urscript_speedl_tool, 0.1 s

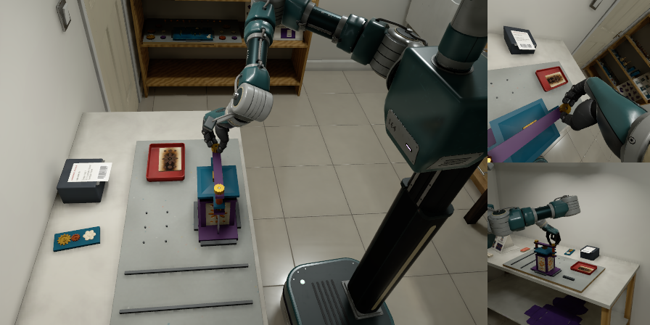R -33 678 727, -2 100 -2, -64 0 77, 18, tips 15 30 124, 24 62 125, 6 63 126, -10 43 56, -22 41 51. Base. Camera 916, 4 71 70, 100 -6 0

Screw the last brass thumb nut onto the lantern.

speedl(in_tool([0.003, 0.001, -0.001, 0.00, 0.00, 0.08]), a=5)
rq_move(248)
set_thumb([0.000, 0.000, 0.000])
set_index([0.000, 0.000, 0.000])
set_middle([0.000, 0.000, 0.000])
set_ring([0.000, 0.000, 0.000])
set_little([0.000, 0.000, 0.000])
set_base([0.000, 0.000, 0.00])
